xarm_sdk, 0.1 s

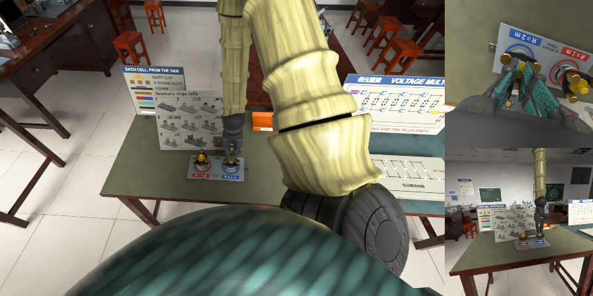R 478 -387 95, -1 0 -100, 67 75 0, 11. Base. Head -38 54. Camera 108 -46 833, 47 -36 -81, -62 -79 0
arm.set_servo_cartesian([478.1, -386.8, 94.6, -179.9, -0.3, 138.3])
arm.set_gripper_position(81)
base.move(0.0, 0.0, 0.0)
head.move(-38.0, 53.7)

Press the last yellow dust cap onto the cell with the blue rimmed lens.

arm.set_servo_cartesian([478.6, -386.8, 92.2, -180.0, -0.1, 138.3])
arm.set_gripper_position(4)
